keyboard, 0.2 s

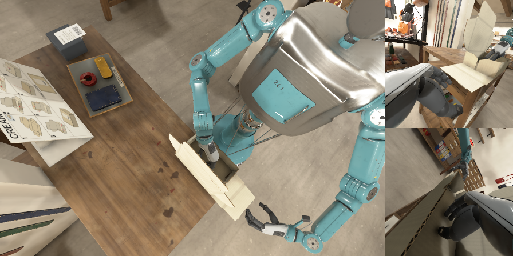R 184 804 151, -18 97 -18, 64 -2 -77, 28, tips 15 25 124, 21 68 125, 4 68 125. L 416 834 -52, -36 57 74, 92 9 38, 57, tips 15 -11 124, 21 -82 126, 4 -83 125. Base. Camera 822, 15 93 34, 99 -16 0

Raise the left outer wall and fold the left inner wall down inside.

R> z7 L> a9 f1 w10
